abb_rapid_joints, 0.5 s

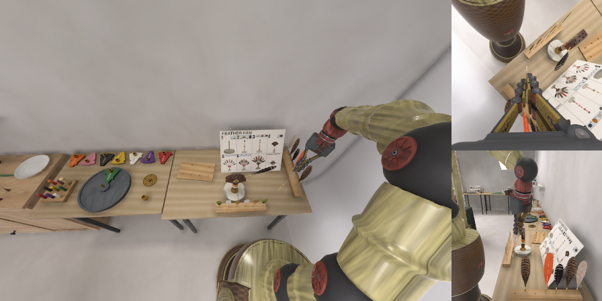R joints 15 5 23 96 11 71 6, 484 -74 322, -21 24 -95, 45 88 12, 0. Torso joints 254. Base. Camera 51 203 939, 61 11 -79, 17 -98 0
MoveAbsJ [15.4,4.6,23.4,96.2,10.7,71.3,5.9], vmax, fine, tool0;
g_MoveTo 0.2;
Set_torso [253.8];
Set_base [0.0,0.0,0.0];

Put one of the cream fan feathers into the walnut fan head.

MoveAbsJ [14.2,4.1,21.6,96.6,19.6,78.6,24.9], vmax, fine, tool0;
g_MoveTo 0.0;
